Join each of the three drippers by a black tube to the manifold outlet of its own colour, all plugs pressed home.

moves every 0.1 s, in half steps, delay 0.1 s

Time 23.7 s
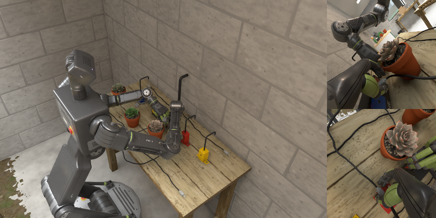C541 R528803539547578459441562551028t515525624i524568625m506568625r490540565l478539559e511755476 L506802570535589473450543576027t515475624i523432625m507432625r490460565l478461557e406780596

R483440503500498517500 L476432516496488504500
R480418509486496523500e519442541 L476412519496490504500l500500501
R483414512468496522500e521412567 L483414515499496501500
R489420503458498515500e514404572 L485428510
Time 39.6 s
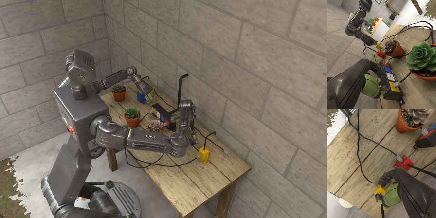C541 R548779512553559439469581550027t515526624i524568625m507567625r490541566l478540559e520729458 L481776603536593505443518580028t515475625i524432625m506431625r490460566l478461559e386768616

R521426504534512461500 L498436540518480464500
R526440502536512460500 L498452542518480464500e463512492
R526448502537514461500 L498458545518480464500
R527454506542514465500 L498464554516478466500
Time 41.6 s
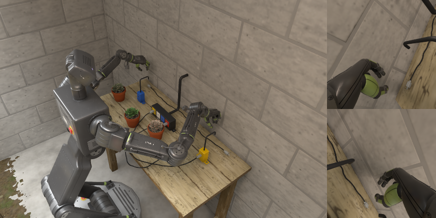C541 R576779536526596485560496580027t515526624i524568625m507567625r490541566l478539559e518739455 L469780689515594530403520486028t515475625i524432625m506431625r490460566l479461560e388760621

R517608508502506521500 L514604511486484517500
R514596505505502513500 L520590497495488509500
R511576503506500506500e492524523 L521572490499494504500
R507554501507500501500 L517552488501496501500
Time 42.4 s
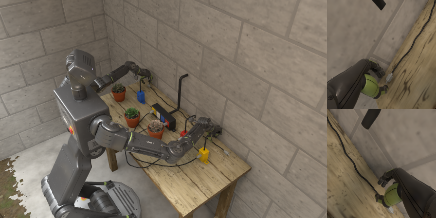C541 R580806539513598489563500578027t515526624i524568625m507567625r490541566l478539559e515748464 L475805689504597524404510474028t515475625i524432625m506431625r490460566l479461560e398762617

R497496497
hold
hold
hold
L506506497
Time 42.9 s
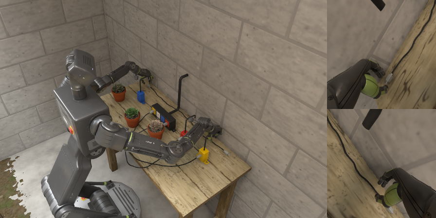C541 R580806539514598489563500578027t515526624i524568625m507567625r490541566l478539559e515748464 L475805689504597524404510474028t515475625i524432625m506431625r490460566l479461560e398762617

L514514494
L520524491
L520528491
L514526491
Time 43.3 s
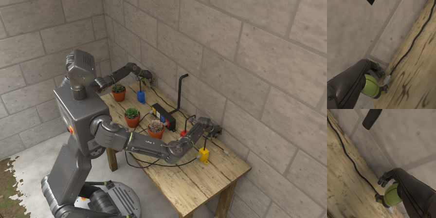C541 R580806539514598489563500578027t515526624i524568625m507567625r490541566l478539559e515748464 L478810688504597524404510474028t515475625i524432625m506431625r490460566l479461560e403761616

L504518496t500494500i500505500m500505500
L500512497
L497508497i500506500m500505500
Lt501494500i500506500m500505500
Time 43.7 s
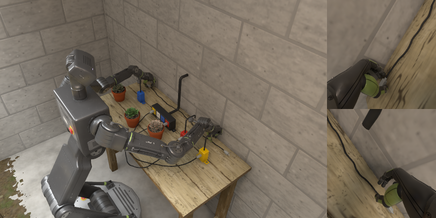C541 R580805538514598489563500578027t515526624i524568625m507567625r490541566l478539559e515748464 L480813687504597524404510474021t514472625i524436626m506436625r490460566l479461560e404761616

L499508499t501494500i500506500m500505500
Lt501494500i500506500m500505500
Lt501493500i500506500m500505500
Lt502498499i499501499m500505500
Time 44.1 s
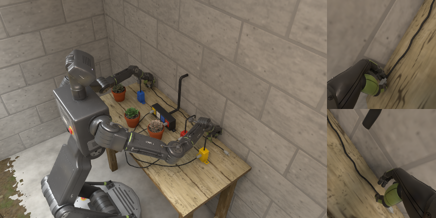C541 R580806538514598489563500578027t515526624i524568625m507567625r490541566l478539559e515748464 L480813687504597524404510474012t513469625i524442626m506441625r490460566l479461560e405761616

Lt502495499i499503499m500501500
Lt503486496i498507497m500505497r500500499l500499499
Lt503479494i498511497m499508496r500500497l500500497
Lt504474491i498513496m499510495l501500497
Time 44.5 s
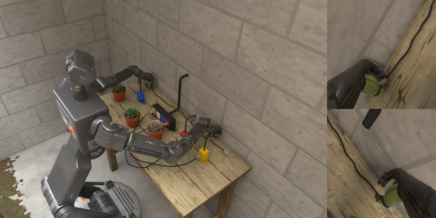C541 R580806539514598489563500578027t515526624i524568625m507567625r490541566l478539559e515748464 L480813687504597524404510474010t513468625i524444625m507443625r490460566l479461559e405761616

L496506499r500500497l501500497
L494498500r500500497l501499497
L492488500i497510496
L487476502r500500497l500500498
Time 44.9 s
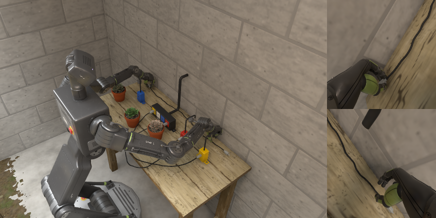C541 R580806539514598489563500578027t515526624i524568625m507567625r490541566l478539559e515748464 L480813687504597524404510474008t512467625i525446626m506443625r490460562l479460555e404761616

L486466503t504482495i498507497m500508497r500500497l500500498
L486466503i498508497l500500498
L487474502r500499497l500499498
L493486499
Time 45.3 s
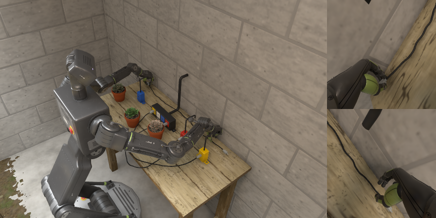C541 R580805539514598489563500578027t515526624i524568625m507567625r490541566l478539559e515748463 L477807688504597524404510474008t512467625i524445626m507442626r491460558l479460553e401761617

L497494497
Lr499499499l500499499
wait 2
Lr500498499
L497486497501500499500
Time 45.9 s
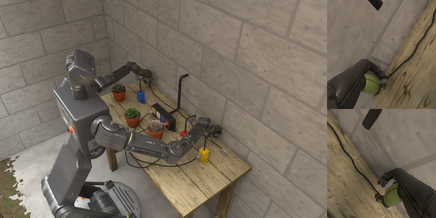C541 R580806539514598489563500578027t515526624i524568625m507567625r490541566l478539559e515748464 L477806688504597524404510474008t512467625i524445626m507442626r490459556l478459551e400761617

L494468497
L491444495503502497500
L491420492504502496500
L491402489507500498500
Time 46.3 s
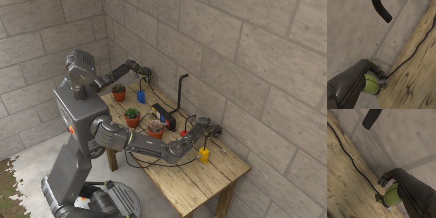C541 R580806539514598489563500578027t515526624i524568625m507567625r490541566l478539559e515748463 L476797688506596526404512475008t512467625i524445626m507442626r490457556l478459551e396761618

L493388487510500504500
L495384485514498508500t504480493i498510496m498510495
L497382483520494511500t504478492i498511496m498511495
L500386483523490514500t505476491i497512495
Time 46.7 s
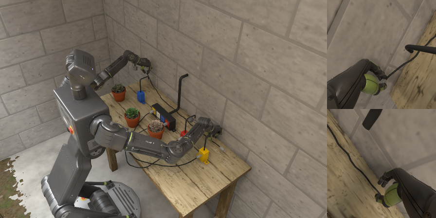C541 R580806539514598489563500578027t515526624i524568625m507567625r490541566l478539559e515748464 L475774685502594535404511475008t512467625i524445626m506442626r490457556l478459551e395756622

L501390484524488518500
L504402484525488521500
L505418483522490518500
L504440487517492514500t505479493i498510496m500510495
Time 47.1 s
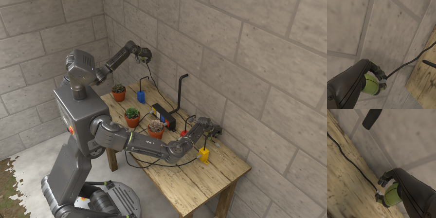C541 R580806539514598489563500578027t515526624i524568625m507567625r490541566l478539559e515748464 L475751683486585551405504468008t512466625i524445626m506442626r490457556l478459551e401748624

L503458491514494511500t504482494i499509497m500509496
L500476494507496507500
L498488496503498503500
hold
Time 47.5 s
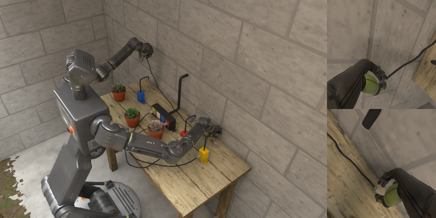C541 R580806539514598489563500578027t515526624i524568625m507567625r490541566l478539559e515748464 L475743682478579557407500465008t512467625i525445626m506442626r490457556l478459551e404745624

L499498499
hold
hold
R504508501
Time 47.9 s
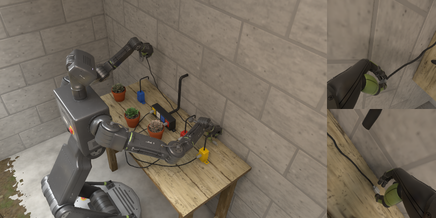C541 R580806539514598489563500578027t515526624i524568625m507567625r490541566l478539559e515748464 L475743682478579557407500464008t512467625i525445626m506442626r490457556l478459551e404744624

R509518503
R510528507
R510534507
R507530504
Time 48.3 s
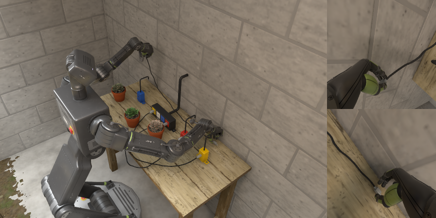C541 R583812540513598489563500578027t515526624i524568625m507567625r490541566l478539559e514750469 L475743682478579557407500465008t512467625i525445626m506442626r490457556l478459551e404745624

R503520500t500505500i500496500m500496500
R500510500m500496500
R499506499t500505500i500496500m500496500
R497506497t500504500i500496500m500496500
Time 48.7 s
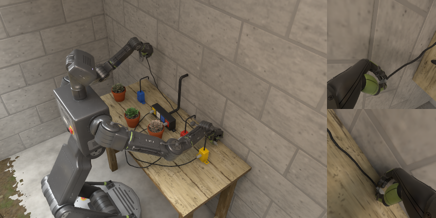C541 R584815541514598490562499578018t515531624i524565625m507563625r490541566l478539559e514751471 L475743682478579557407500465008t512467625i525445626m506442626r490457556l478459551e404745624

Rt500504500i500496500m500496500
Rt500504500i500495500m500496500
Rt499504500i500495500m500495500
Rt499500500i500494500m499500500
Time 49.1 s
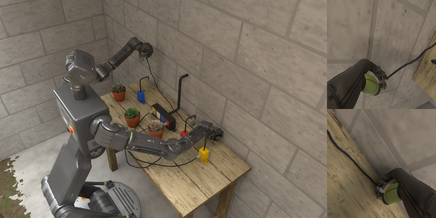C541 R584814541514598490563499578012t515534625i524562626m507560626r490541566l478539559e514751471 L475743682478579557407500464008t512467625i525445626m506442626r490457556l478459551e404745624

Ri500494500
Ri500493499
Ri500492499
Rt501506498i499496498m500498499
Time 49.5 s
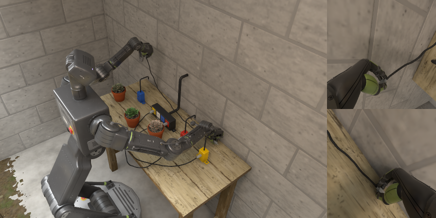C541 R584814541514598490563499578012t515532625i525557626m506560625r490541566l478539559e514751471 L475743682478579557407500465008t512467625i525445626m506442626r490457556l478459551e404745624

R496506493t502515496i498494498m500495498r500500498l501500498
R494498492t502521493i497490496m500491496r500500497
R494488492t502522492i498489496m500490496l501501497
R494474492r500500497
